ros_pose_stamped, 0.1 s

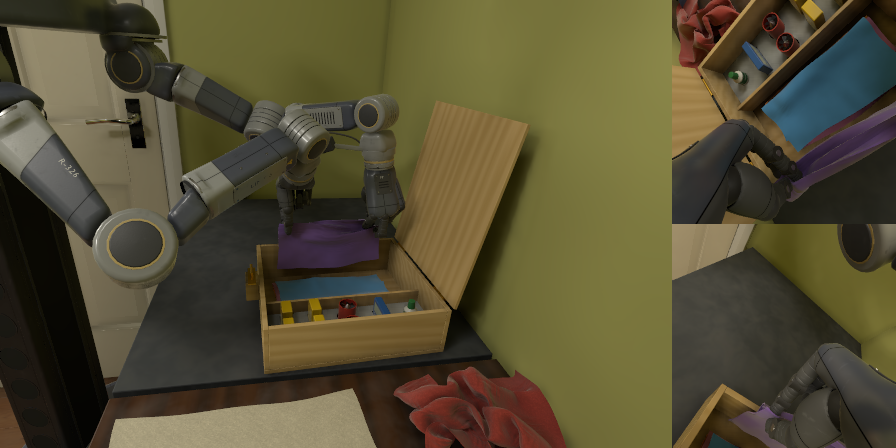R 438 75 138, 0 0 -100, -29 96 0, 2, tips 15 26 124, 19 40 121, 7 45 63, -10 43 56, -22 42 51. L 614 110 138, -6 55 -83, -31 78 54, 0, tips 12 -44 121, 26 -47 124, 6 -63 123, -10 -43 56, -22 -42 51. Base. Camera 581 -658 469, -5 91 -40, 100 8 5
right_pose: {position: {x: 0.4380, y: 0.0747, z: 0.1379}, orientation: {x: -0.146, y: 0.989, z: 0.001, w: 0.001}}
right_gripper: {position: 0.0017}
right_thumb: {thumb_x: 0.0149, thumb_y: 0.0256, thumb_z: 0.1242}
right_index: {index_x: 0.0188, index_y: 0.0395, index_z: 0.1213}
right_middle: {middle_x: 0.0065, middle_y: 0.0450, middle_z: 0.0625}
right_ring: {ring_x: -0.0101, ring_y: 0.0432, ring_z: 0.0558}
right_little: {little_x: -0.0219, little_y: 0.0420, little_z: 0.0510}
left_pose: {position: {x: 0.6140, y: 0.1099, z: 0.1381}, orientation: {x: -0.158, y: 0.944, z: 0.289, w: 0.017}}
left_gripper: {position: 0.0000}
left_thumb: {thumb_x: 0.0120, thumb_y: -0.0443, thumb_z: 0.1207}
left_index: {index_x: 0.0260, index_y: -0.0467, index_z: 0.1244}
left_middle: {middle_x: 0.0062, middle_y: -0.0631, middle_z: 0.1231}
left_ring: {ring_x: -0.0100, ring_y: -0.0430, ring_z: 0.0558}
left_little: {little_x: -0.0218, little_y: -0.0415, little_z: 0.0508}
base: {forward: 0.0000, left: 0.0000, turn_left: 0.000}

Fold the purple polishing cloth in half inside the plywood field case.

right_pose: {position: {x: 0.4369, y: 0.0747, z: 0.1273}, orientation: {x: -0.146, y: 0.989, z: 0.000, w: 0.000}}
right_gripper: {position: 0.0000}
right_thumb: {thumb_x: 0.0166, thumb_y: 0.0397, thumb_z: 0.1209}
right_index: {index_x: 0.0202, index_y: 0.0321, index_z: 0.1170}
right_middle: {middle_x: 0.0066, middle_y: 0.0443, middle_z: 0.0632}
right_ring: {ring_x: -0.0102, ring_y: 0.0435, ring_z: 0.0556}
right_little: {little_x: -0.0214, little_y: 0.0415, little_z: 0.0512}
left_pose: {position: {x: 0.6144, y: 0.1104, z: 0.1293}, orientation: {x: -0.157, y: 0.944, z: 0.289, w: 0.017}}
left_thumb: {thumb_x: 0.0177, thumb_y: -0.0580, thumb_z: 0.1145}
left_index: {index_x: 0.0192, index_y: -0.0354, index_z: 0.1188}
left_middle: {middle_x: 0.0060, middle_y: -0.0589, middle_z: 0.1216}
left_ring: {ring_x: -0.0101, ring_y: -0.0427, ring_z: 0.0560}
left_little: {little_x: -0.0213, little_y: -0.0413, little_z: 0.0509}
base: {forward: -0.0002, left: 0.0000, turn_left: 0.000}
